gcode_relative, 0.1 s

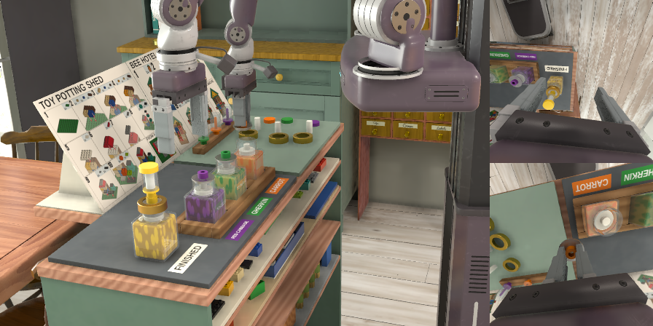R 404 -158 1012, 0 -1 -100, 21 98 0, 20. L 414 393 1154, 1 0 -100, 34 94 0, 94. Base. Camera 120 1490 1534, 16 -92 -36, -99 -15 -4

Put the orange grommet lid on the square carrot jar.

T1 G91 G1 X-4.4 Y20.9 Z4.3 A0.0 B0.0 C0.0 S11.7
